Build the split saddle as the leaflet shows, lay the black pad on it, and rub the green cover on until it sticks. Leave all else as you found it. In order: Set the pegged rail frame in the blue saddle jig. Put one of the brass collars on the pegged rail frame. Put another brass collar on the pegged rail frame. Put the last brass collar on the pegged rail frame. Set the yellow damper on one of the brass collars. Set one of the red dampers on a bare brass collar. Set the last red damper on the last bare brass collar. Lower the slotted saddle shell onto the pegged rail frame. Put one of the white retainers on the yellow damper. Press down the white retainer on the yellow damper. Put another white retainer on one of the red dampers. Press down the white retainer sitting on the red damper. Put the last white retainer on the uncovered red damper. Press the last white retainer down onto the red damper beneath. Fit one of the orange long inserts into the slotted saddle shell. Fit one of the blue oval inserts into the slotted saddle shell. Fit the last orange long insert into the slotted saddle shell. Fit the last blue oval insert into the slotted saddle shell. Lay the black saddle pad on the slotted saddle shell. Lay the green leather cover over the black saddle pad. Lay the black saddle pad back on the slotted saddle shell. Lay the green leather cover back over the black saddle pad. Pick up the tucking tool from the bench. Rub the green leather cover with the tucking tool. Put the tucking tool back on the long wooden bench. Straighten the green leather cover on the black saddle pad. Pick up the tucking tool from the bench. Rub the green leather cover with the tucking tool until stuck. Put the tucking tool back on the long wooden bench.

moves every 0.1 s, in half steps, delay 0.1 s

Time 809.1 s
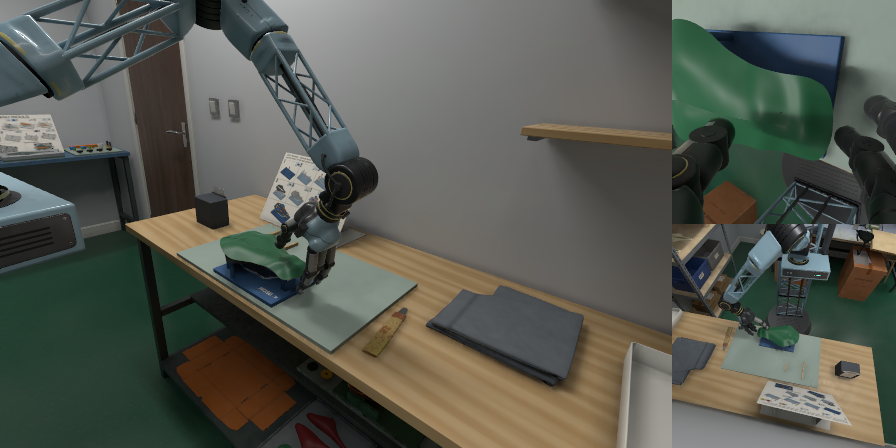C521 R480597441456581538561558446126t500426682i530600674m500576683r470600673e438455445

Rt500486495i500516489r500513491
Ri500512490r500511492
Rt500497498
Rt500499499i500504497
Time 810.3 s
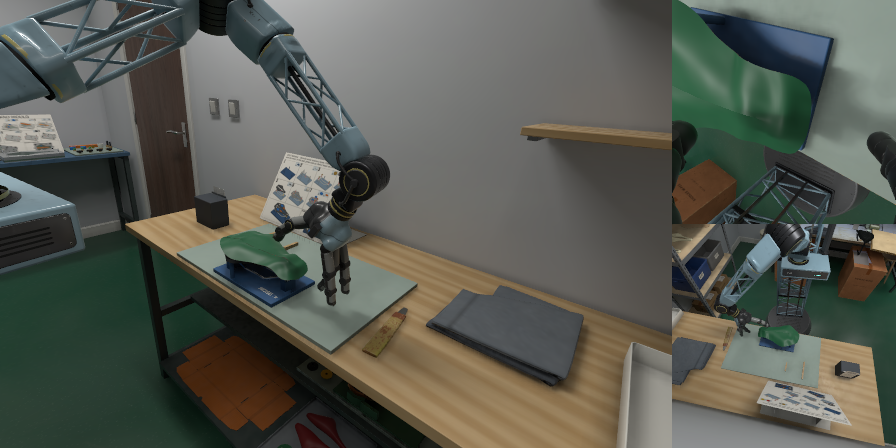C521 R485597438452584527573555459135t500419676i530625657m500577679r470624657e439459447

R521502490497464493500t500506499m500490499
R520502491497466493500t500506499m500490499
R519502493498466492500t500507500m500489500
R520504491498466492500t500508500m500489500
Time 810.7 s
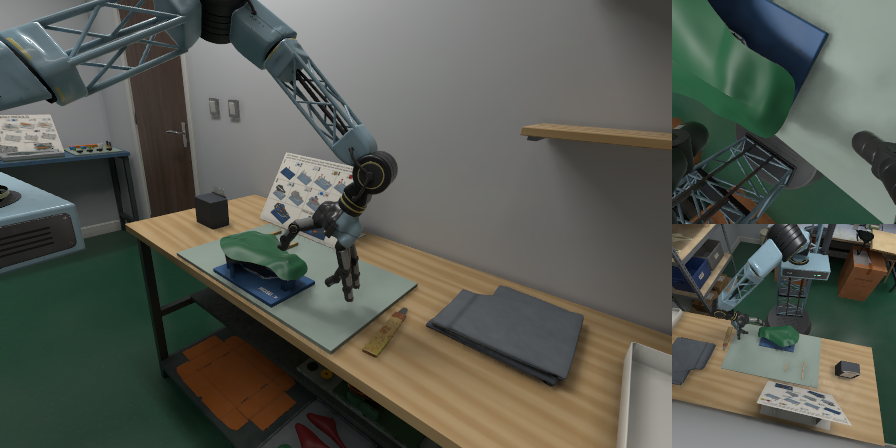C521 R490597436451586513584550479114t500428676i530625657m500565678r470624657e439461449

R520504491498466492500t500508500m500489500
R520504491498466492500t500509500m500489500e490510515
R520502491500466493500t500509500m500489498e490510515
R520502491500466493500t500509500m500489492
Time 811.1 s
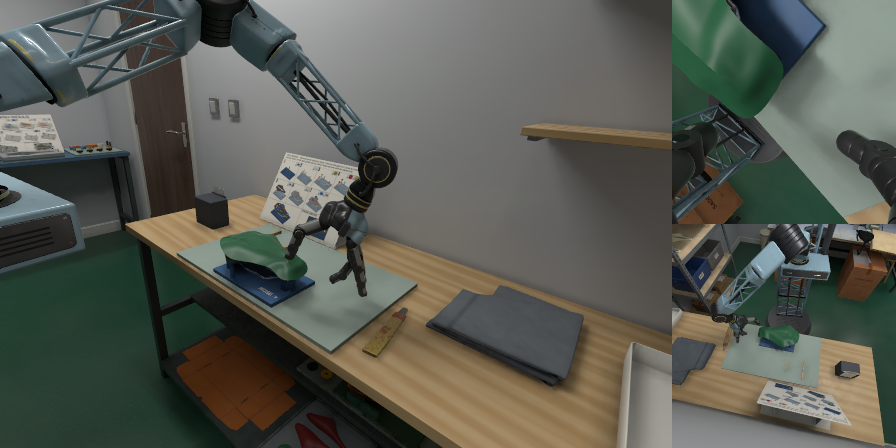C521 R494598434455589500589545501091t500436676i530625657m500551678r470624657e437463452

R521504490500466493500t500509500m500489488
R520504491500466493500t500509500m500490485
R518504490501466491500t500509499m500490490
R518504490503464492500t500510495m500496495
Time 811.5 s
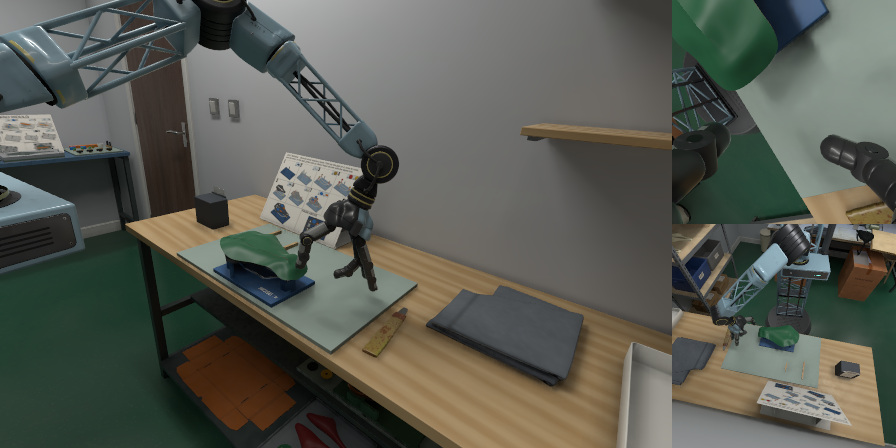C521 R499599431461591490588540524066t500446676i530625657m500536663r470624657e436463453

R519504488503466492500t500511490m500497499
R521506490503466492500t500511485m500497499
R518506490503466492500t500510486e491496506
R518504490504466493500t500509491e492494505
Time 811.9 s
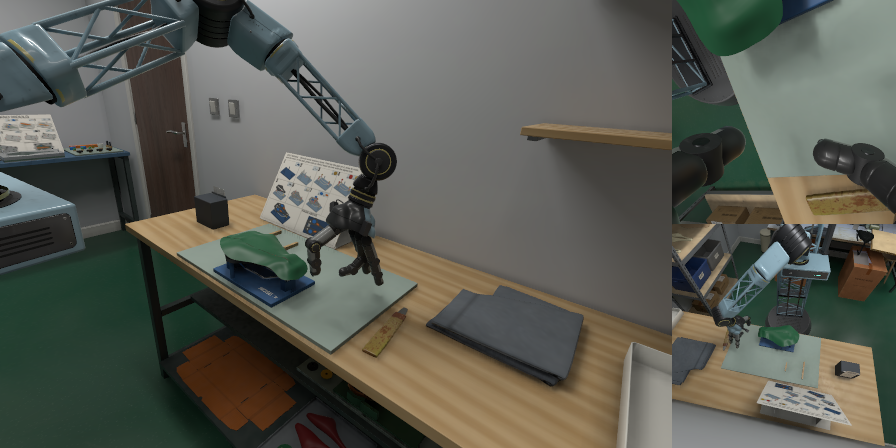C521 R503600429469594483581535547047t500461664i530625657m500531660r470624657e435462453

R518504490504466493500t500502502i500498502m500494498r500499501
R519504488504466493500t500494506i500500501m500500501r500500499
R519504488504466493500t500496500m500501500
R519506488506466494500t500502497m500502501r500501499
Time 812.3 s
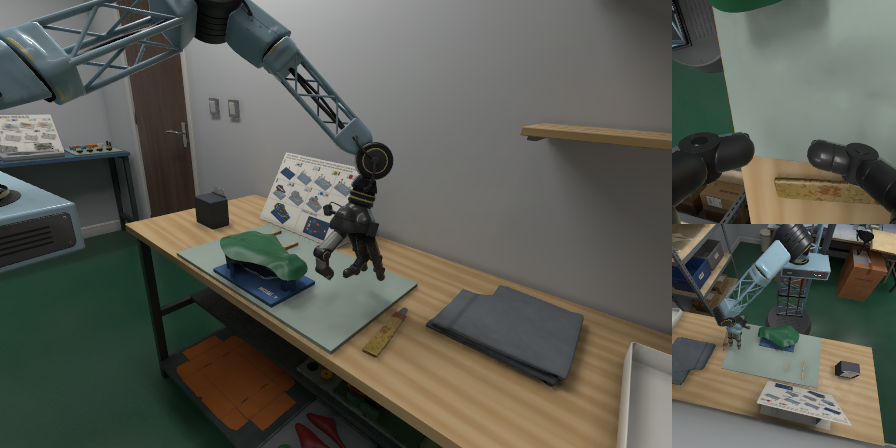C521 R508601427479595479568530568042t500463662i530625657m500528660r470623658e435459452

R519506488506466494500t500505496
R519506488506466494500
R518504490506466494500
R519506488507466497500t500502500e506488483
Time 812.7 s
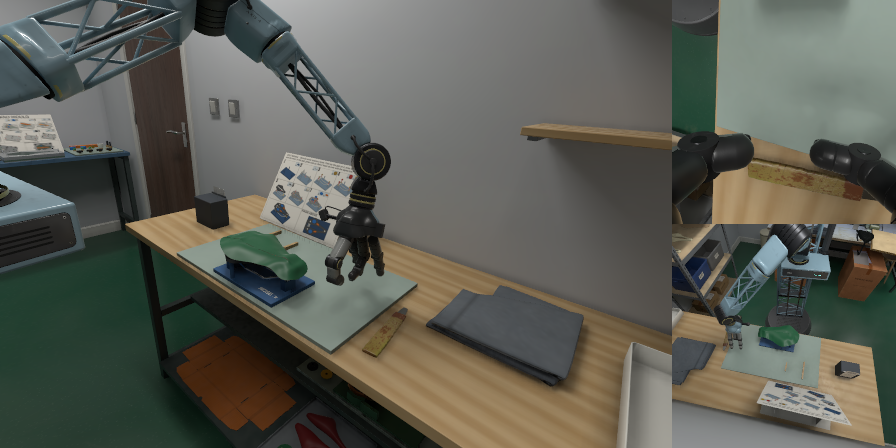C521 R512603424488597479549524584040t500466658i530623658m500529660r470625656e436456448

R519508488507466497500
R519508488507466497500
R519506488508466495500
R519506488508466498500
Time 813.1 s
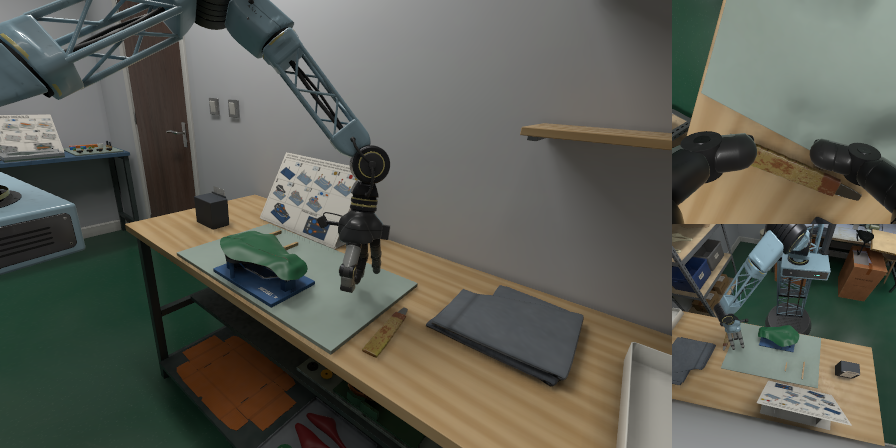C521 R516604422494598481526519595038t500468658i530623658m500529660r470625657e439453442

R519506488508466498500
R519508488508466498500
R519506488508466498500
R519508488507466500500
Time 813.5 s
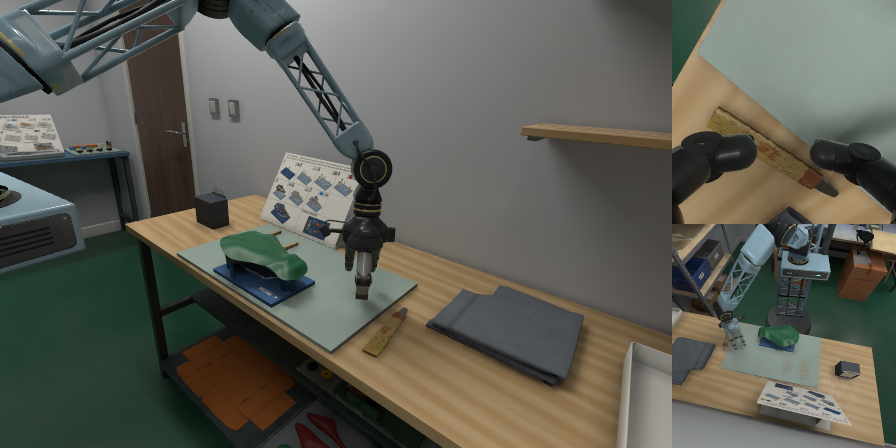C521 R521606419500599486501514599038t500468658i530623658m500529660r470625657e444450433

R519508488509466501500
R519510488509466501500e528496456
R519508488509468501500
R518510490508468503500
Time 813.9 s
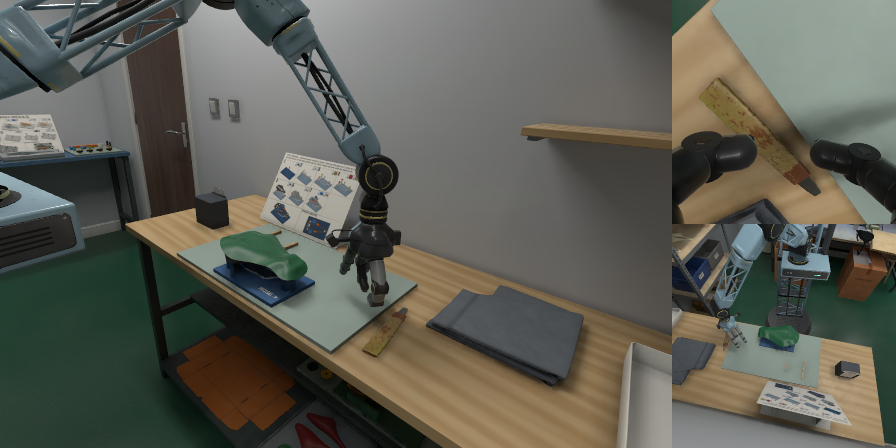C521 R525608417502600492475508596038t500468658i530623658m500529660r470625657e450450424

R519510488508466503500
R520510487508466503500
R519510488508466503500
R518512490507466504500
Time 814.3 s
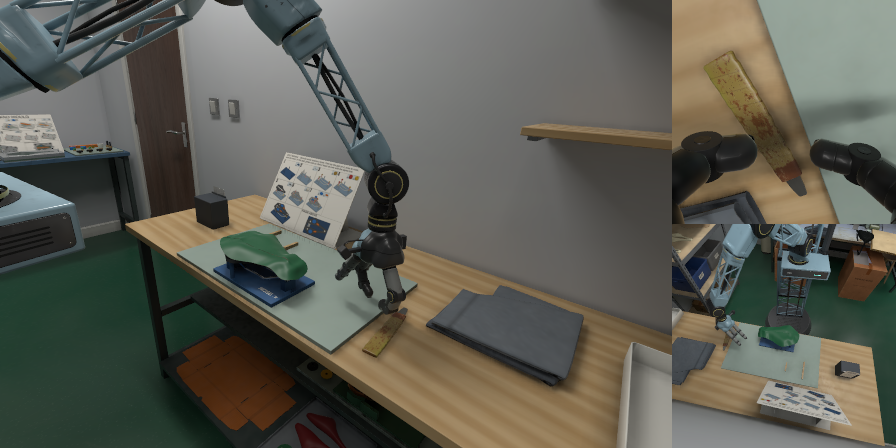C521 R529610415501600497451503587038t500468658i530623658m500529660r470625657e457451413

R518514490507466504500
R518516490507466504500
R518514490507468504500
R515516491507468504500
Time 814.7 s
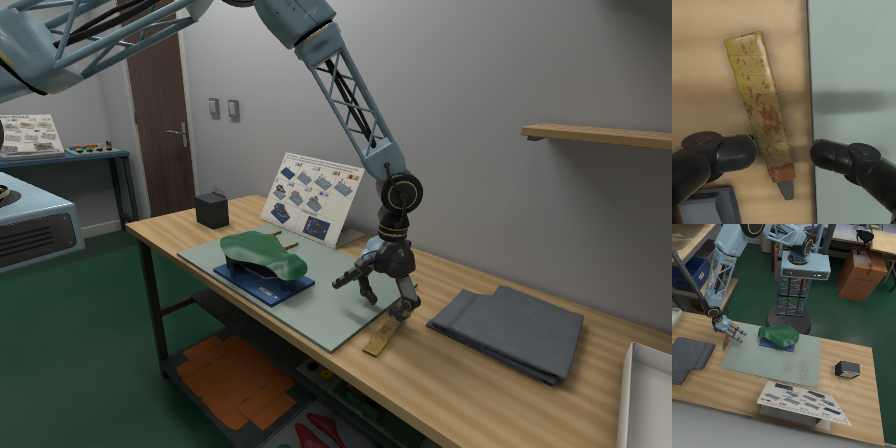C521 R533613413498600502430497572038t500468658i530623658m500529660r470625657e463454404

R513522494506470506500e524528473
R510526495504476505500
R508520498503486502500
R502510497
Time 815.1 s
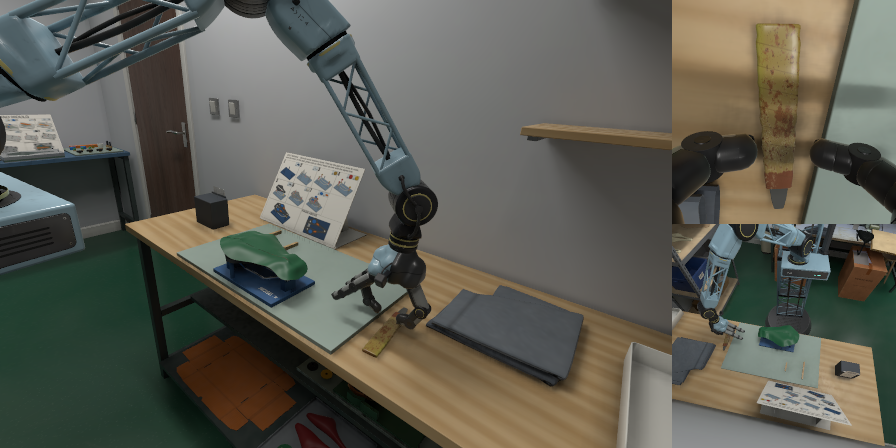C521 R535618411493600504417492556038t500468658i530623658m500529660r470625657e467460399

hold
hold
R499510502
R499522502
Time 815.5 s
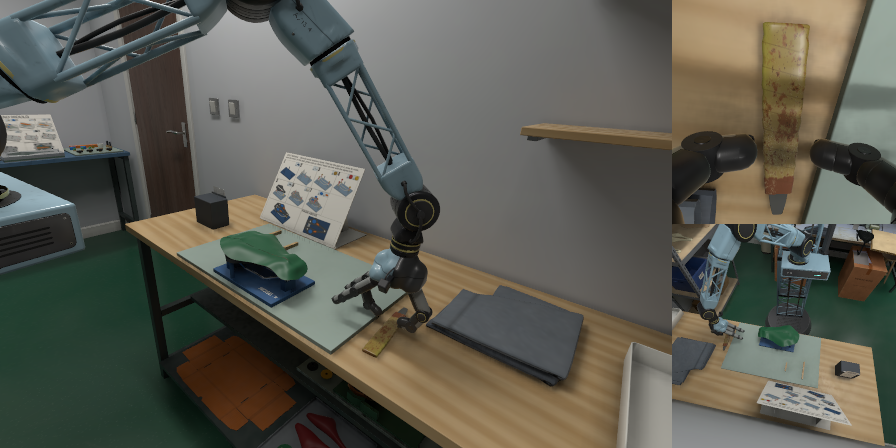C521 R536619411493600505417492555038t500468658i530623658m500529660r470625657e468461399

R500530500500498500500
R500532500
R500528500
R500520500
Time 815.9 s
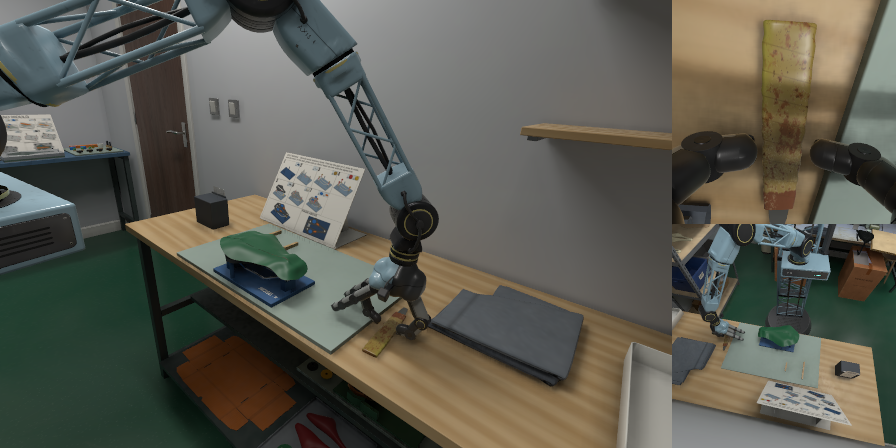C521 R536625411493600504417492555038t500468658i530623658m500529660r470625657e470465399

R500512500
hold
hold
R497498501t500501501m500498500
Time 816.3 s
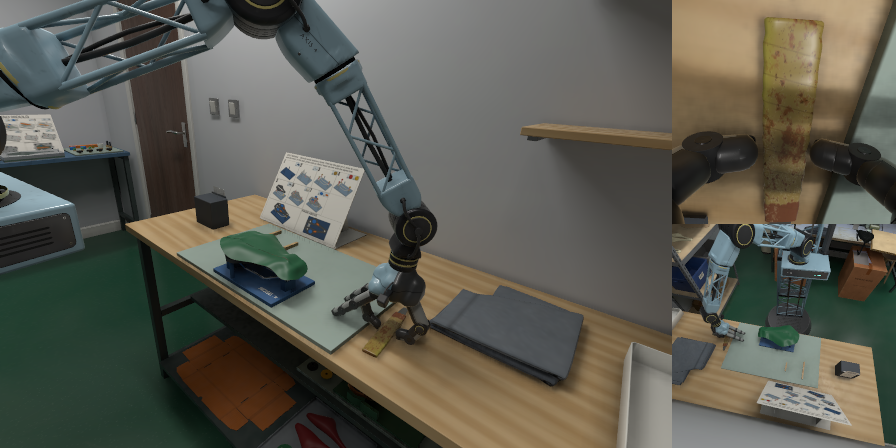C521 R536627411494600504417492555037t500469657i530623658m500529660r470625657e471466399

R497496501t500504501m500495500
R499496502t500508500m500495500
Rt500504500m500495500
Rt500503500m500495500
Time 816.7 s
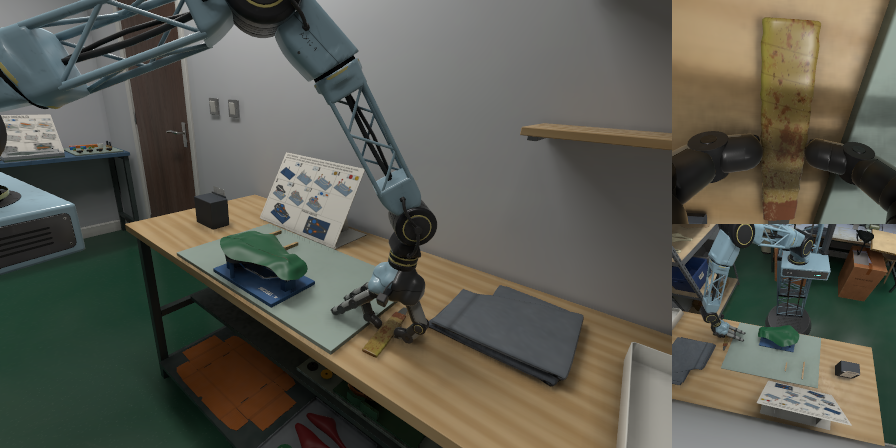C521 R536626411493600505417492555028t500473658i530623658m500525661r470625657e470466399

Rt500499499m500497499r500499501
Rt500500498i500499501m500495497r500496504
Rt500502498i500497502m500494497r500493506
R500496500t500503499i500497503r500494505
R501488498m500496499r500497502
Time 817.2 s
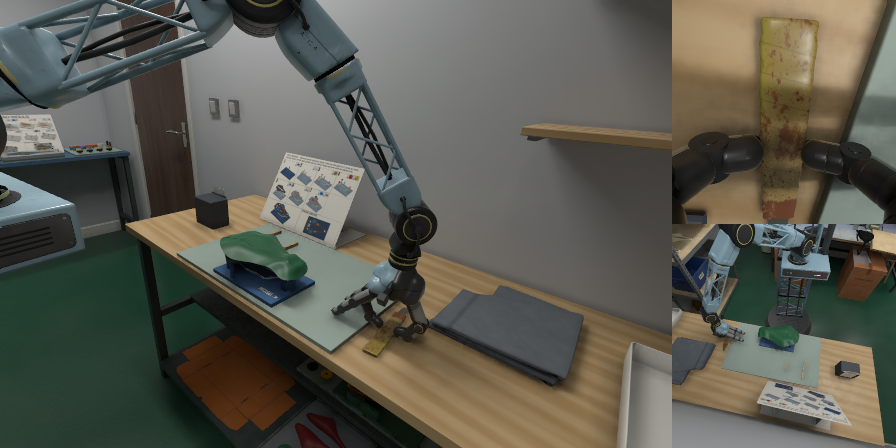C521 R536626411493600505417492555026t500473657i530620661m500523659r470619662e470465399

R500478500t500503499i500495504m500496499r500497502
R500468500t500504499i500496503m500495499r500495503
R500454500t500505498i500496503m500494498r500494504
R500444500i500496503m500492497r500494504e478462505
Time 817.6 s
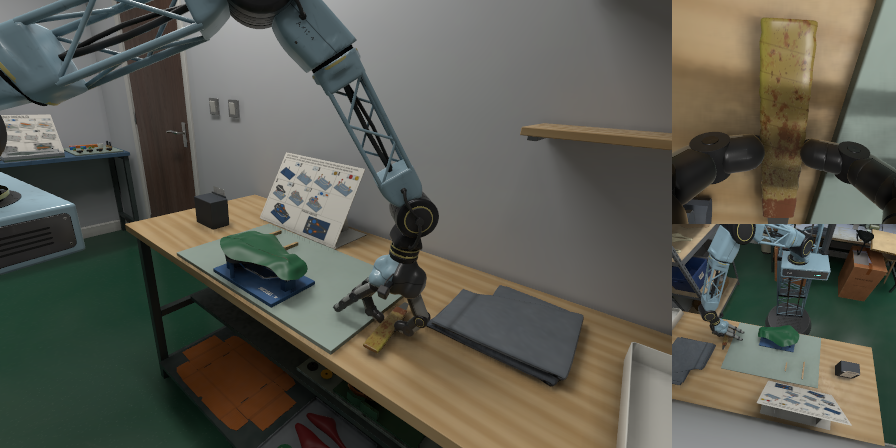C521 R536619411494600505417492555026t500474658i530616664m500522660r470614665e468460398

R498460499t500506497i500495504m500491496r500495503e484474506
Ri500495503m500490496r500495503e495492504
Rt500507497m500489495r500496503
Ri500497502r500496503
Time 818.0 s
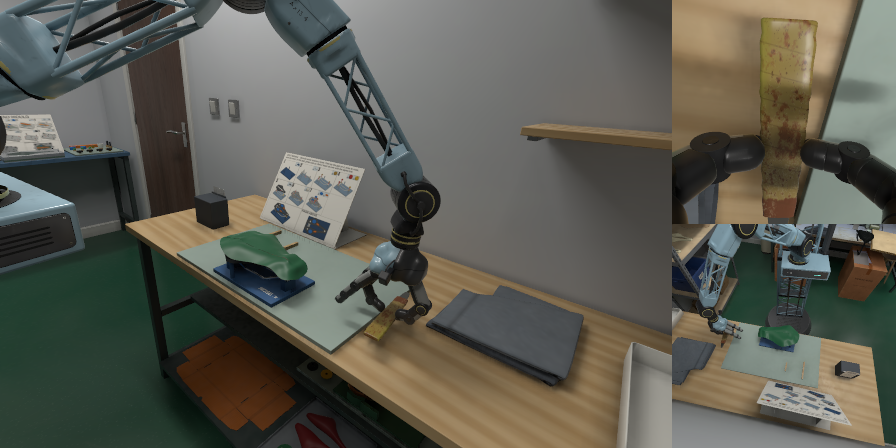C521 R536615411493600505417492555025t500474658i530610668m500522660r470608669e466457399

Rt500508497i500508494m500488495r500505497
Ri500509494r500509494
Ri500509493
Ri500508494m500488494r500509494
